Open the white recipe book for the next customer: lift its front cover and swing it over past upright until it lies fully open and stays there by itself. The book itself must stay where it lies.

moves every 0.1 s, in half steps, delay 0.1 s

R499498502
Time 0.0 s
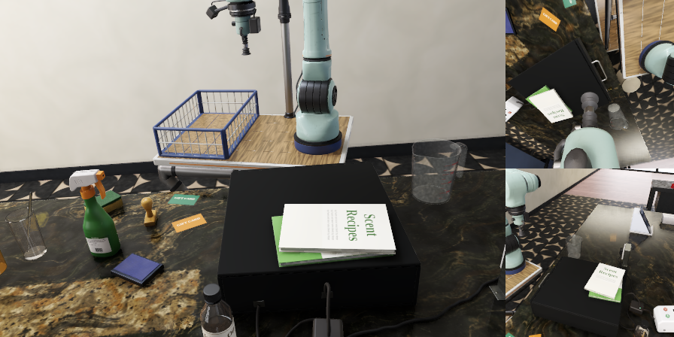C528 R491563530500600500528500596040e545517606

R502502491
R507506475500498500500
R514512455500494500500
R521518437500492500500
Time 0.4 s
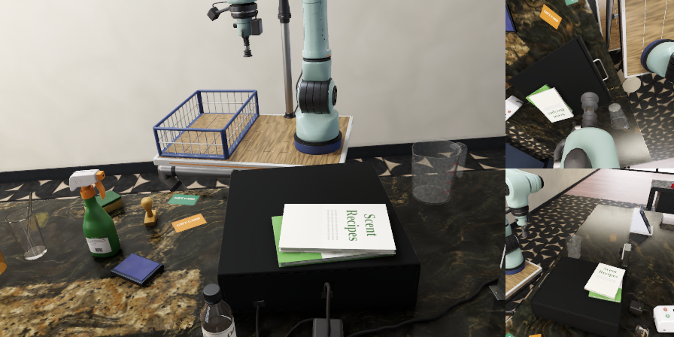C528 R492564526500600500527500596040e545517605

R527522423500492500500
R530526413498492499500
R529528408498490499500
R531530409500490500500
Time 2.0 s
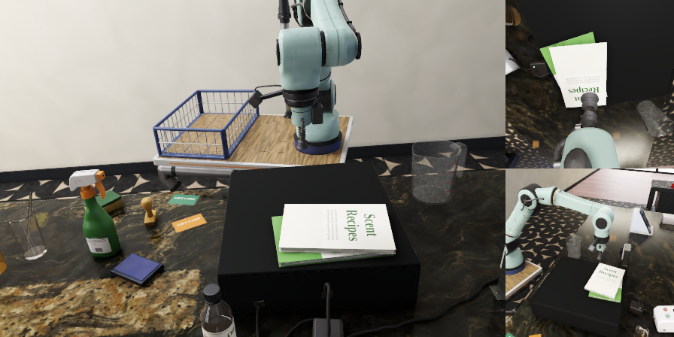C528 R518596448500600501498499600040e537538541

R527556423500490500500
R525562425499490502500
R523568431497490500500
R522572435498490499500
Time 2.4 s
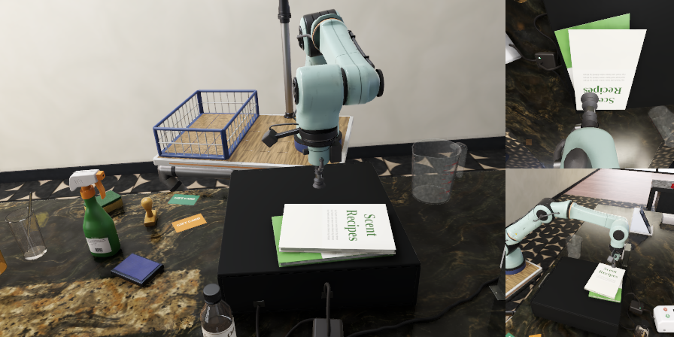C528 R524610430500600501490499600040e539553525

R519568446498492499500
R513562459500494500500
R507546475500494500500
R504532485
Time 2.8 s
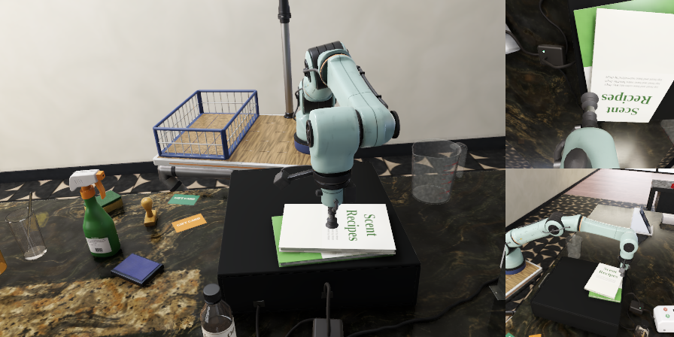C528 R528625419500600501484499599040e540570513

R502514494497498500500
hold
hold
hold
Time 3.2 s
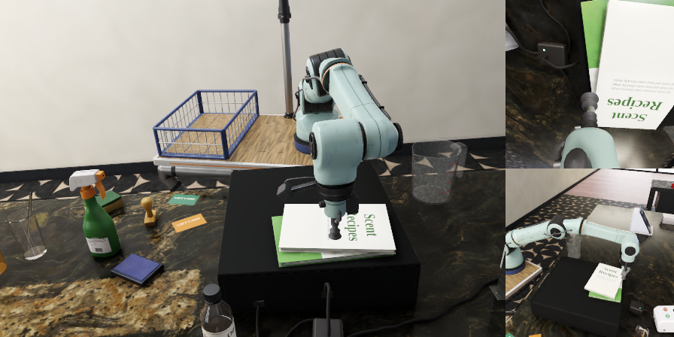C528 R528628417500600500483500599040e541574511

hold
hold
R497496503
R496494505
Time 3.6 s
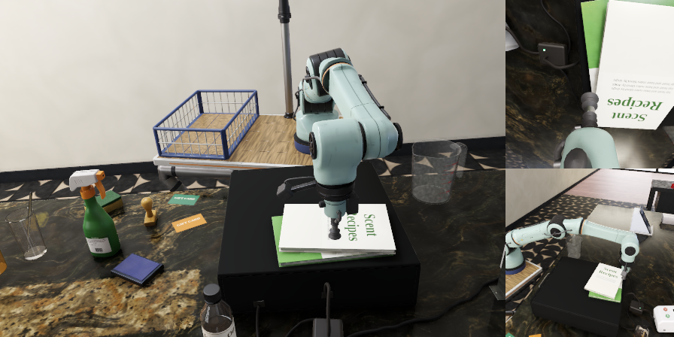C528 R528628417500600500483500599040e541574511

hold
hold
R500498503
hold
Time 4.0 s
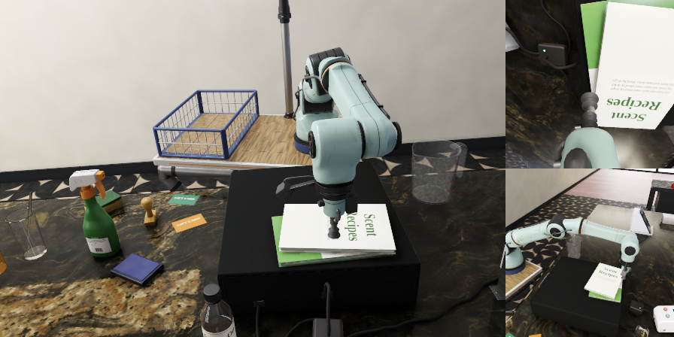C528 R528628417500600500483500599040e541574511

R500508503
R501528498
R503544497
R503552497
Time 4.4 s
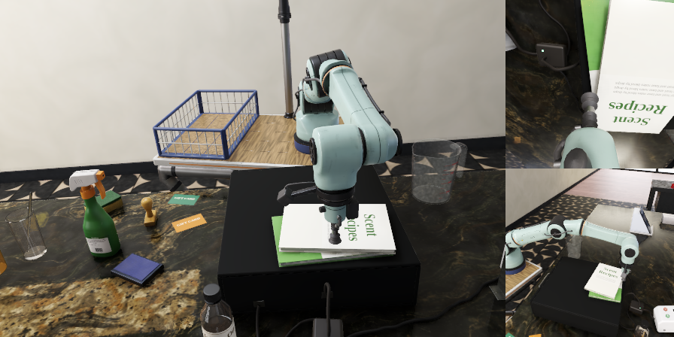C528 R529632417500600500483500599040e541575510

R500544500
R499528504
R500514510
R500504513
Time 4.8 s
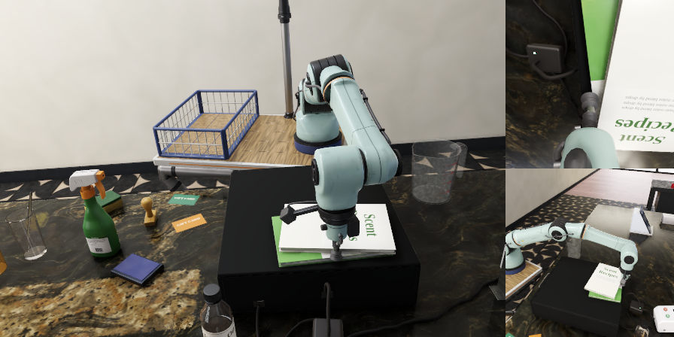C528 R529641416500600500483500599040e541578509

R500498513
R500494510
R499488507
R501476506
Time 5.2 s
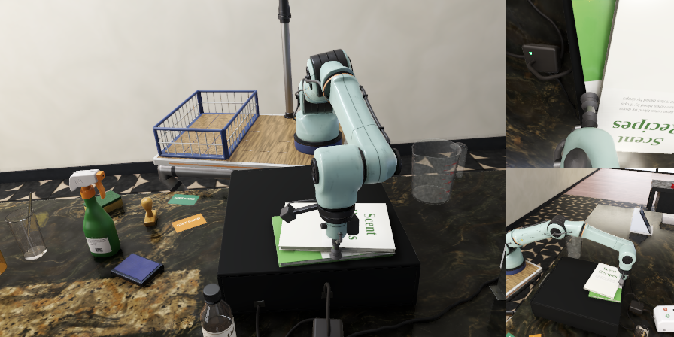C528 R529641418500600500483500599040e541575511

R499464507
R500454510
R500448513
R500448516
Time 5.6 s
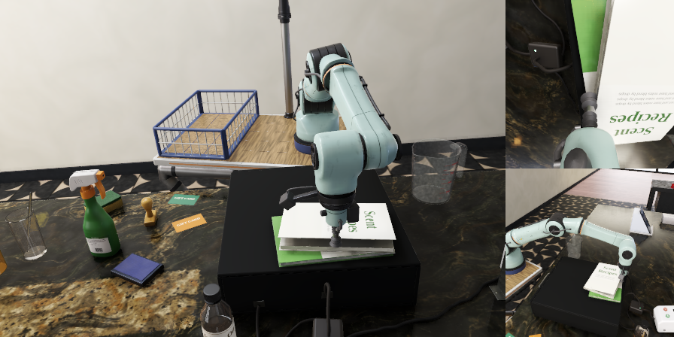C528 R529633419500600500483500599040e541571512

R500454516
R501466514
R501478511
R499488507
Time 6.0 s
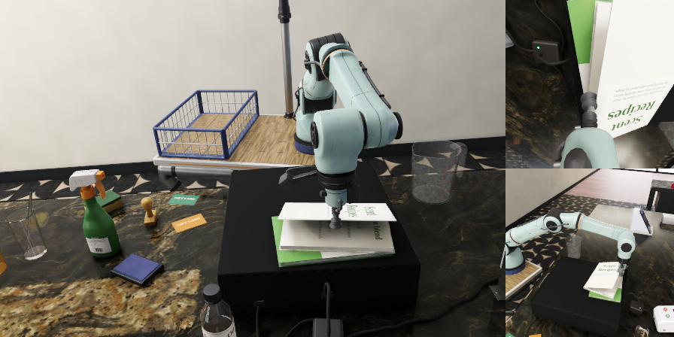C528 R530625422500600500483500599040e541566515

hold
hold
R499498502
R499490504
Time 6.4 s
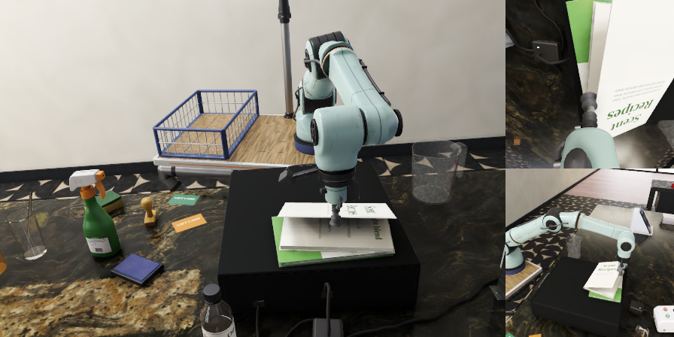C528 R530624422500600500483500599040e541565516

R500476513
R501458524
R502444535
R505438548
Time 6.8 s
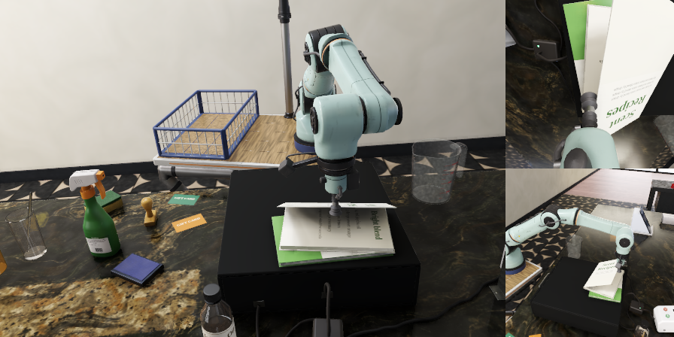C528 R530618426500600500483500599040e541562518

R509438562
R510444573
R509456577
R508468582
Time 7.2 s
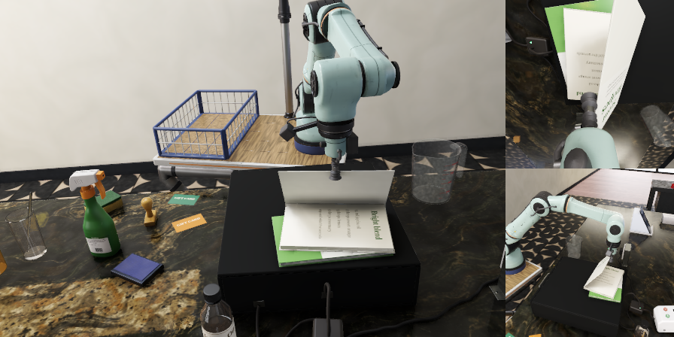C528 R532606439500600499483501599040e542547531

R510480586
R510490583
R510498573
R510496567
